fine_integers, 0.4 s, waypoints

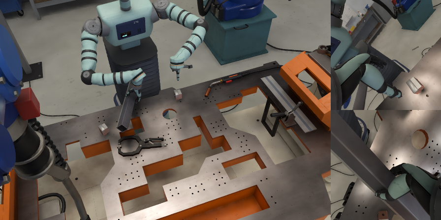R 435 -155 123, -32 -71 -62, 32 53 -78, 43, tips 14 18 104, 17 73 105, 4 74 106. L 450 156 204, 0 0 -100, 98 -18 0, 75, tips 13 4 104, 18 -83 106, 3 -83 105. Base. Camera 1731 -369 1435, -63 21 -75, 39 92 -6
43501,-15485,12273,-6704,-26133,12875,4330,1387,1763,10438,1685,7347,10513,359,7360,10604,44967,15624,20357,-24091,-20153,44,7456,1301,394,10437,1775,-8331,10554,342,-8312,10521,0,0,0

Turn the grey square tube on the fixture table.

43004,-15858,12772,-1581,-28423,13714,2849,1679,5436,8832,1666,3991,9722,340,5248,10075,44873,15628,20418,-24101,-20161,30,7440,1295,409,10433,1776,-8327,10556,344,-8257,10522,18,-23,-1
